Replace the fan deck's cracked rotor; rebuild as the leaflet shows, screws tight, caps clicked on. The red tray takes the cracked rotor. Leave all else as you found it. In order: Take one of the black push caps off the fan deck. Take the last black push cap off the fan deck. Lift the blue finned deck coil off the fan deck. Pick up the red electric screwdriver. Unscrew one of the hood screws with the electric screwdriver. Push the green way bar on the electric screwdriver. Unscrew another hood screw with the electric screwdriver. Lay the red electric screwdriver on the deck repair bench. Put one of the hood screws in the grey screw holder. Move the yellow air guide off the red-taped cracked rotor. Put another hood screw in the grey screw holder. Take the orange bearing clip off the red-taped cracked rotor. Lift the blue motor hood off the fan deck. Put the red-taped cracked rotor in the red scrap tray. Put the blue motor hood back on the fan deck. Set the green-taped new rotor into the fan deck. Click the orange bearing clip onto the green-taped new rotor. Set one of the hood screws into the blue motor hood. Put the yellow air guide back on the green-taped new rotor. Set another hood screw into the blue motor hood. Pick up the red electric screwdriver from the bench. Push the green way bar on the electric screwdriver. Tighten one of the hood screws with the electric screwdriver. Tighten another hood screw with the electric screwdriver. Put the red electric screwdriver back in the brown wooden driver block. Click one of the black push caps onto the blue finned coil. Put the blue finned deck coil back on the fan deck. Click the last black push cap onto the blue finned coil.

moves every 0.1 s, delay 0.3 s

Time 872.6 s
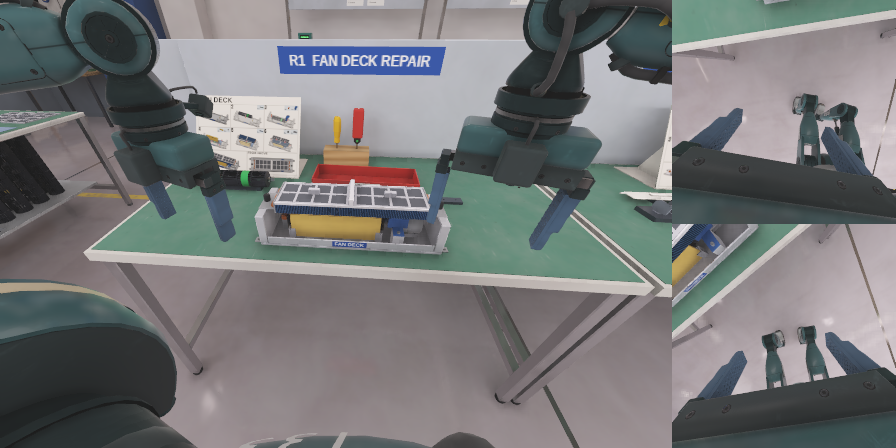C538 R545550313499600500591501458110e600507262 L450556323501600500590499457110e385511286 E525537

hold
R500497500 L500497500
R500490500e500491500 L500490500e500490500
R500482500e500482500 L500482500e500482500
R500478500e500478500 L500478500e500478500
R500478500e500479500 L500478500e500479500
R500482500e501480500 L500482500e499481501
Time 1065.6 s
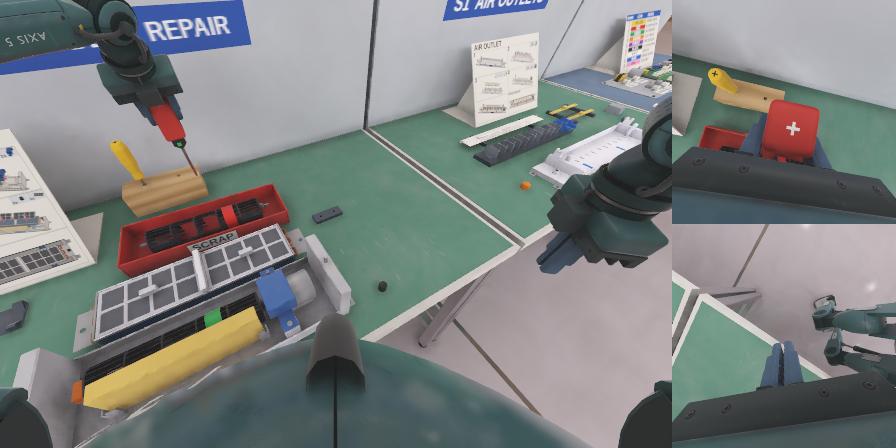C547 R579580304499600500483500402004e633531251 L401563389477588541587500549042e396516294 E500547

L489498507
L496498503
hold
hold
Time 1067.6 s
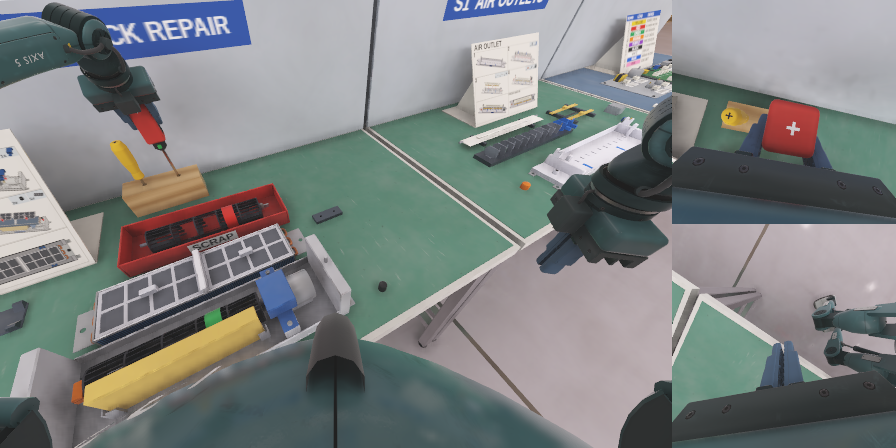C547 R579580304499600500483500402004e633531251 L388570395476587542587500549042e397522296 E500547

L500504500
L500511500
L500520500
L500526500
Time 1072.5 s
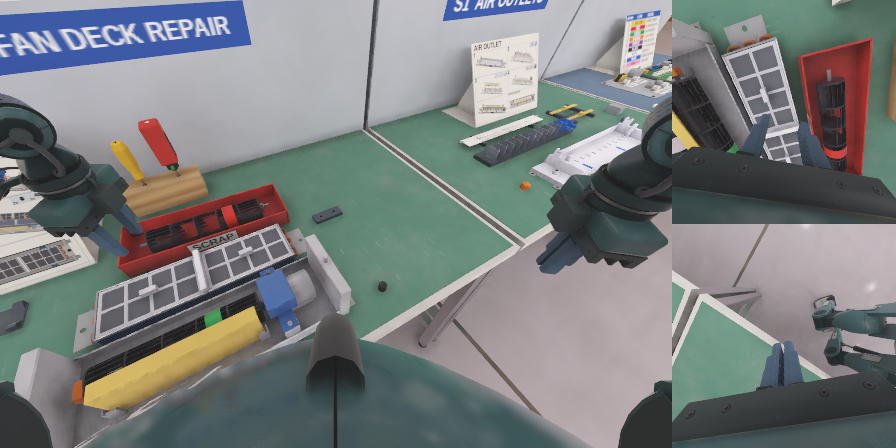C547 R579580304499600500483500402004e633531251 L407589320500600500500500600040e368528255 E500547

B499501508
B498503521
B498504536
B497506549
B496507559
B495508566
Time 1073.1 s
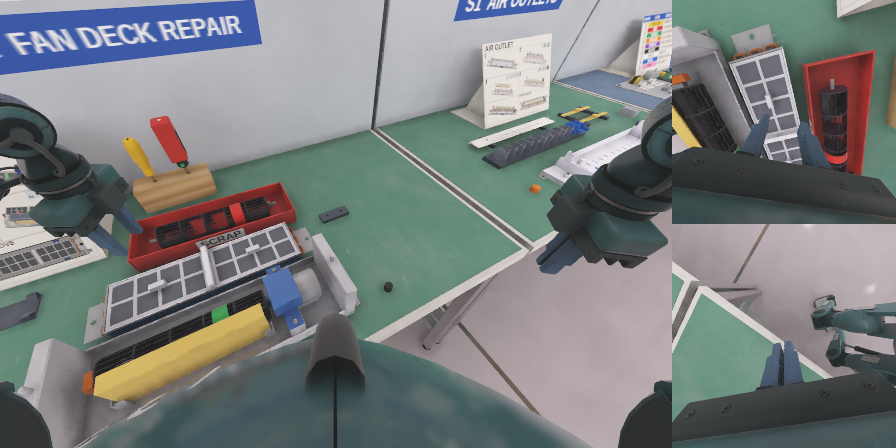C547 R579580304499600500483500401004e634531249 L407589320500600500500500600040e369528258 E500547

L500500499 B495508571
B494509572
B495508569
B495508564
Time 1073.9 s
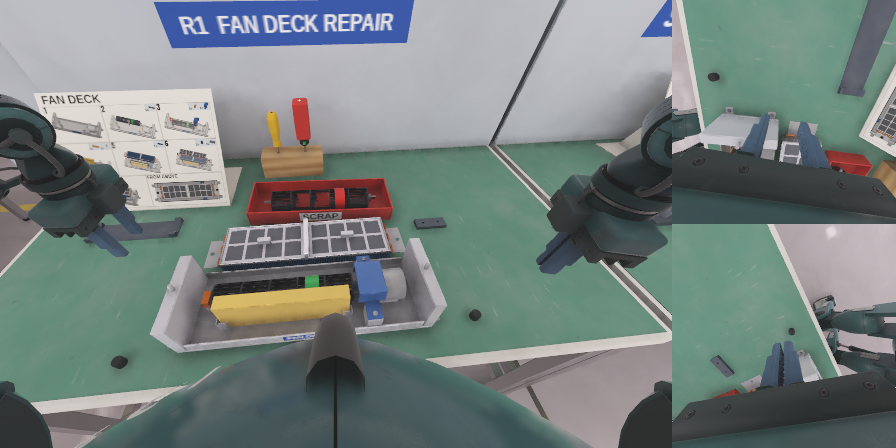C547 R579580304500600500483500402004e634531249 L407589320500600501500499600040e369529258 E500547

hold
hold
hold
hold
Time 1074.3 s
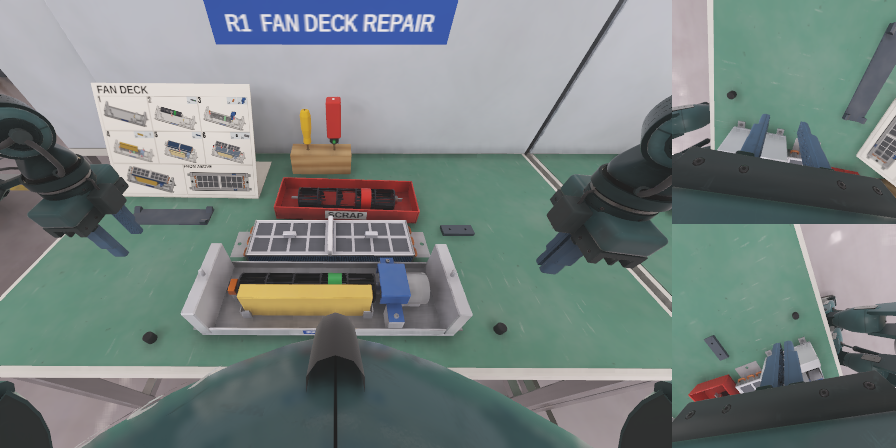C547 R579580304500600500483500402004e633531251 L407589320500600501500499600040e368529255 E500547

hold
R496501502500498500530 L501503497
R491503505500495500500 L502506492
R483505509500489500500 L502511485
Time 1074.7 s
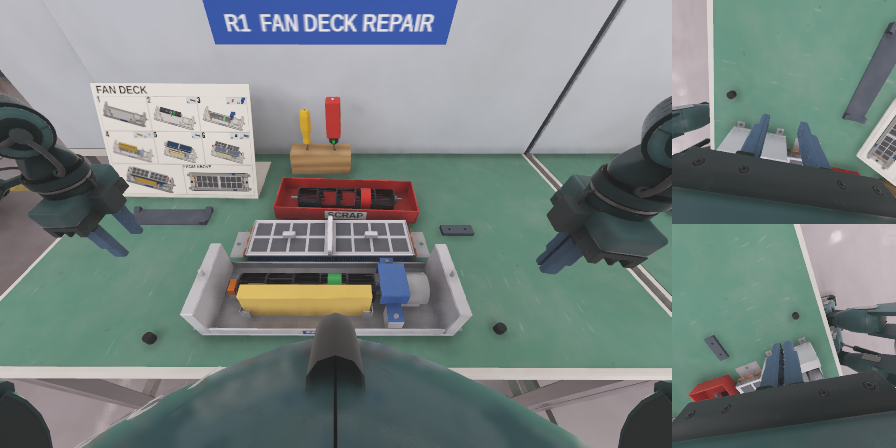C547 R579580304499600500483500401004e633531251 L407589320500600500500500600040e368529255 E500547

R475507513500484500500 L503516479
R466509518500480500500 L505523471
R460511522500476500500 L507527465
R457512523501474500500e471486549 L507528463
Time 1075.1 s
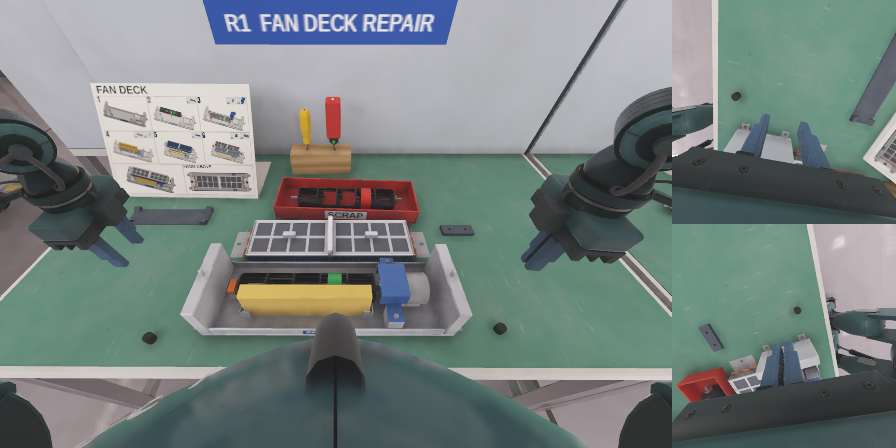C547 R572582307499600500498500400004e631527260 L408594314499600500500500600040e367532251 E500547

R456512524501474500500 L506528464
R456512524501474500500 L506524469
R455513524500473501500 L505519475499500500500
R456513524500473501500 L503513483
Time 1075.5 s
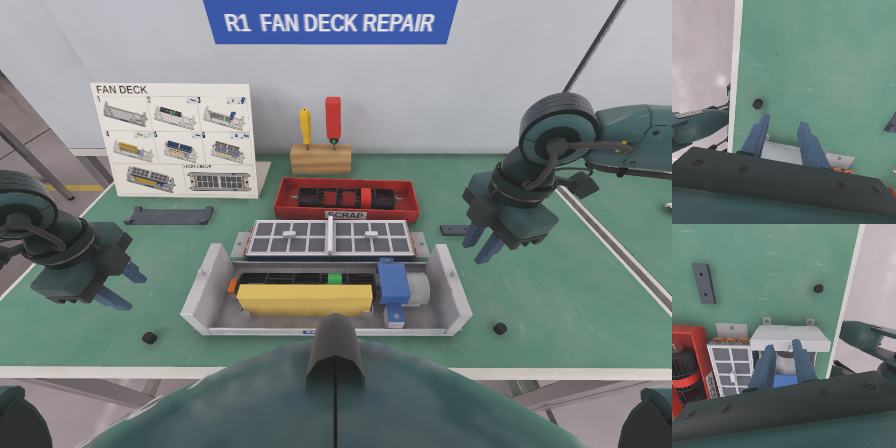C547 R554588317500600499535499406033e619522281 L411606298500600501500499600040e365539239 E500547

R456513524501473500500 L502508489
R456512524501473500500e457504531 L501503495
R455512524500474500500e457506527
R456512525500474500500e455509524
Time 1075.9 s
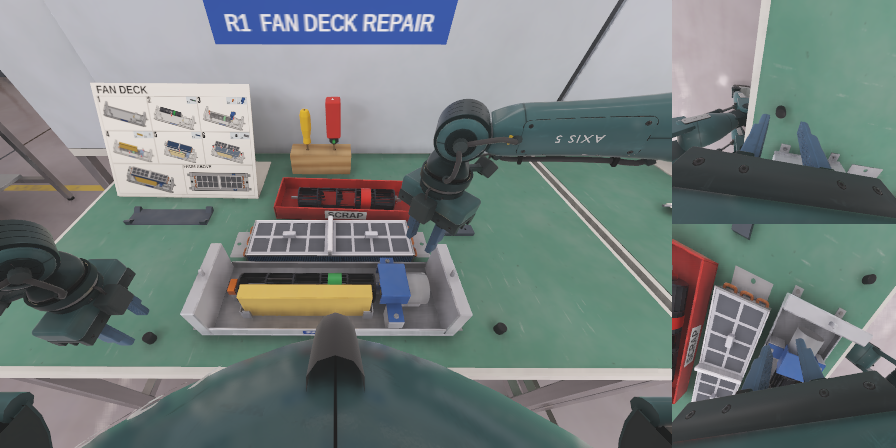C547 R534593327500600499570499428034e602523298 L412612290500600500500500600040e365541233 E500547

R456513524501473500500e455510520
R457512524501473501500
R458511523501475501500
R464510520501478500500
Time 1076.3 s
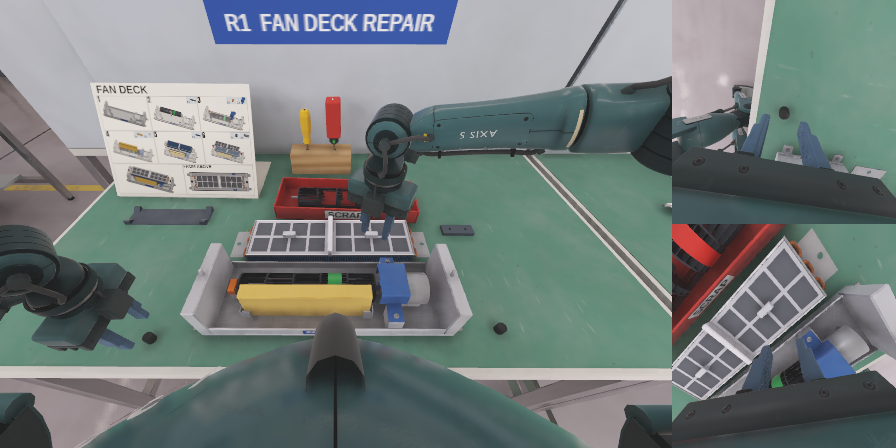C547 R514599337500600499592499461034e582526309 L412612290500600500500500600040e365541233 E500547

R472508517501482500500
R481505512501488500500
R489503507500493500500 L500500500
R495501503500497500500
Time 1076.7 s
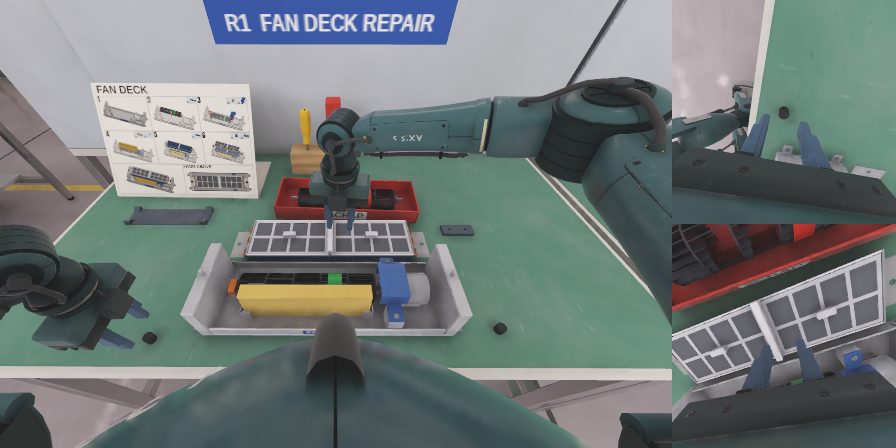C547 R498603345500600499600500494034e564532313 L412612290500600500500500600040e365541233 E500547

hold
hold
R501500501
hold
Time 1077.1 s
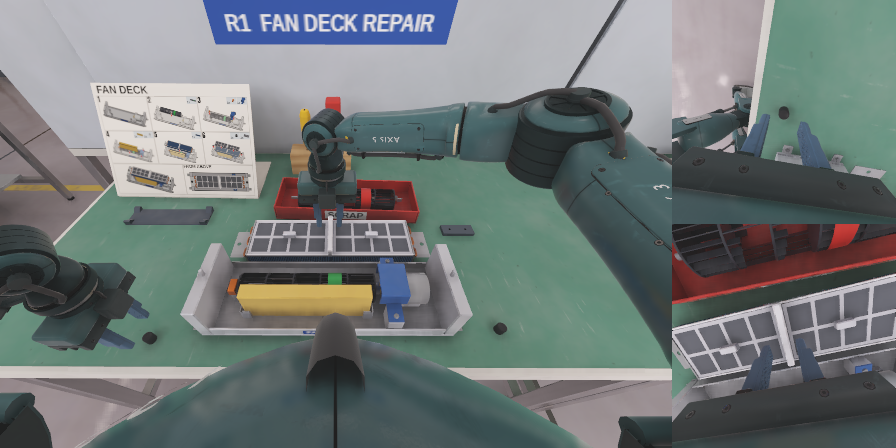C547 R495604347500600499600500500034e560533313 L412612290500600500501500600040e365541233 E500547

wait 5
R501500500
hold
hold
hold
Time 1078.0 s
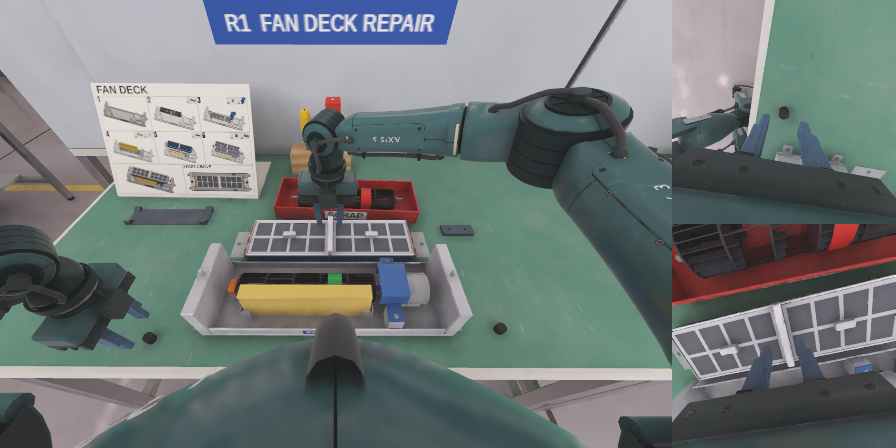C547 R495604347500600500600500500034e561533313 L412612290500600500500500600040e365541233 E500547

R500503500 L500503500
R500506499 L500508500
R501512499501500500500 L500514500
R501516500 L499518500
R500518500 L499519500
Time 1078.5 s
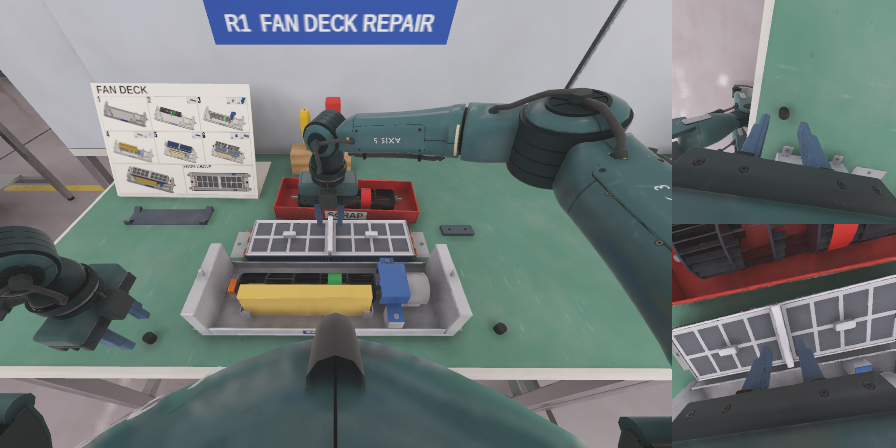C547 R495605347500600500600500500034e561534313 L412614290500600500501500600040e365541234 E500547

R500517500 L500517500
R500513500 L500512500
R500508500 L500507500
L500503500
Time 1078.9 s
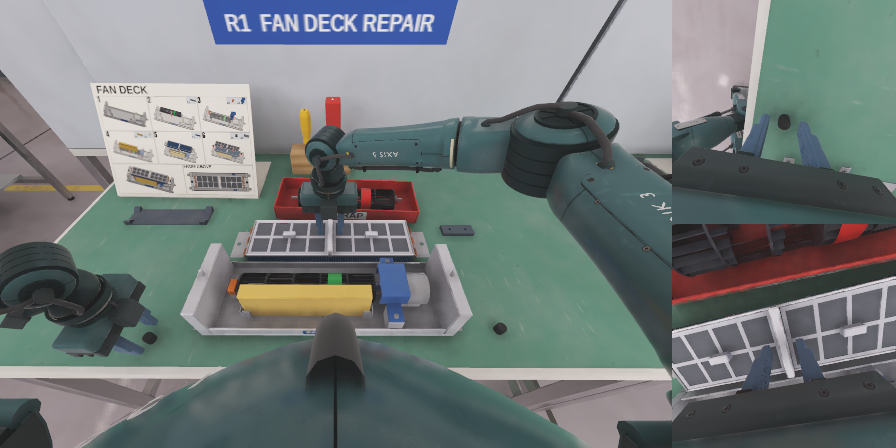C547 R496613347500600500600500500034e560538313 L412621290500600500501500600040e365540237 E500547

hold
hold
R500500500500500500466 L500500500500500499460
hold
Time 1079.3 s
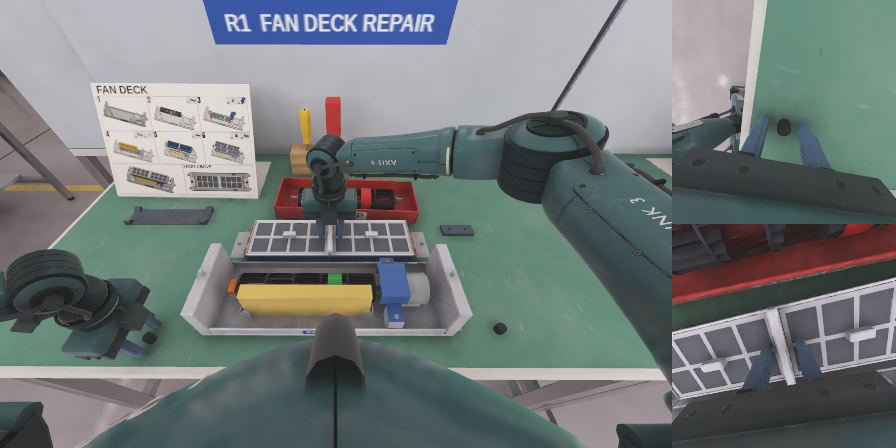C547 R496615347500600500600500500034e560539313 L412623290500600500501500600040e365540238 E500547

L500500500500500500500
hold
hold
hold
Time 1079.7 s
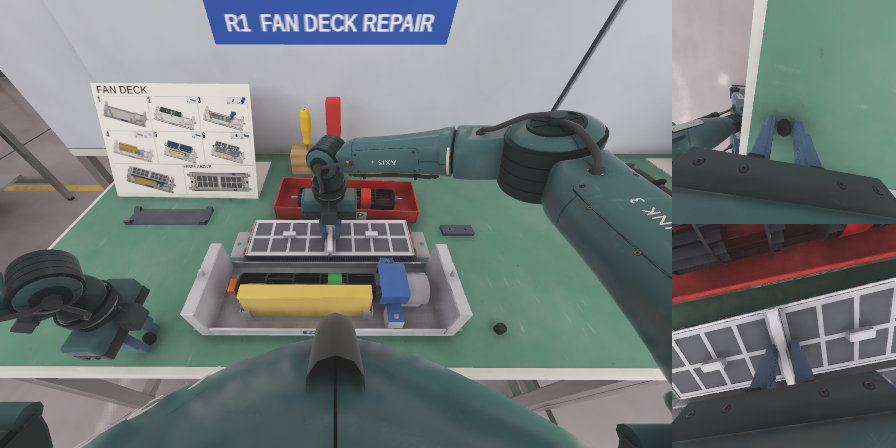C547 R495615347500600500600500500012e560539313 L412623290500600500501500600018e365540238 E500547

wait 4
L501500501
hold
hold
hold
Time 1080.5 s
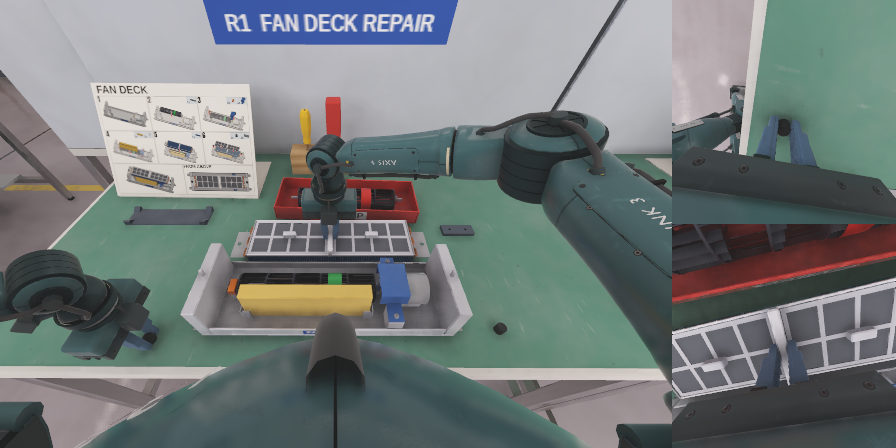C547 R495615347500600500600500500012e560539314 L412623290500600500501500600017e365540238 E500547

R501497500
R501494500
R500487500
R498478500501500500500
R497467499
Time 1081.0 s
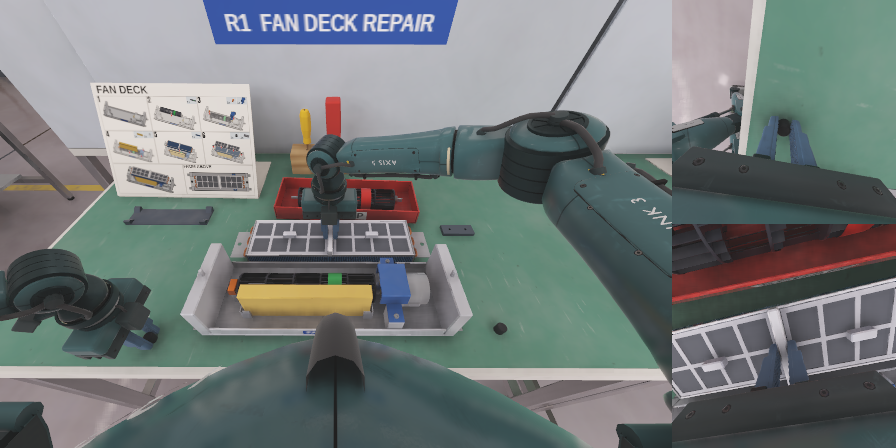C548 R496615347500600500600500500012e560539313 L412623290500600500501500600017e365540238 E500547

R499456499 L500500499
R499450498
R499450496
R498456487
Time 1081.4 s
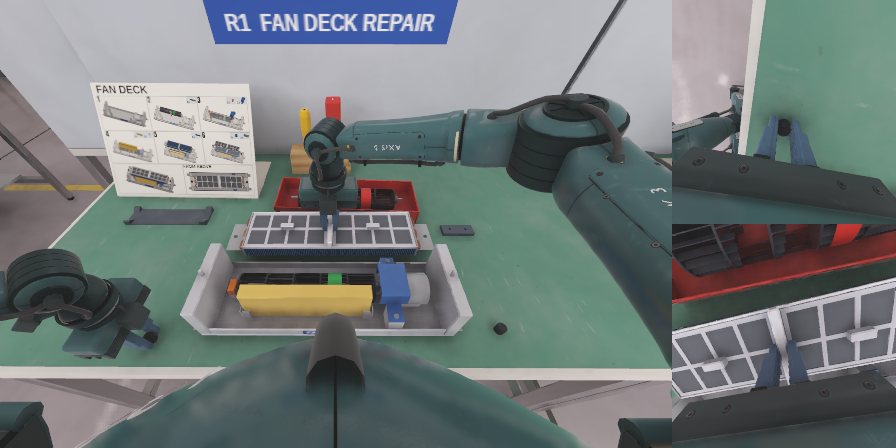C548 R495602347500600501600500500012e562532313 L412623290500600500501500600017e365540238 E500547

R499465476
R500481464
R500493456499500501500
R500501453e512493497
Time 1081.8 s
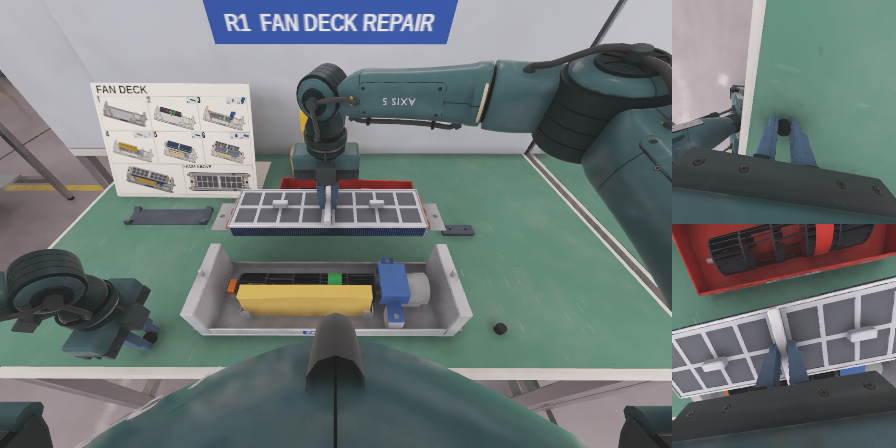C548 R495584341500600501600500500012e565523312 L413623290500600500501500600017e365540238 E500547

R500503454e508493497
R501503460e504495498
R500502468e502497499
R500500479e501497499
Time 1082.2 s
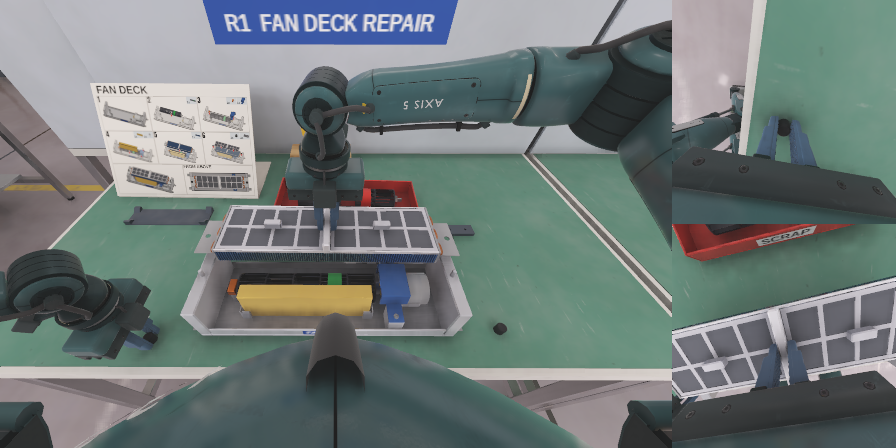C547 R495584321499600501600501500012e570519310 L412623290500600500501500600017e365540238 E500547

R500499487e500497499
R500499494
hold
hold
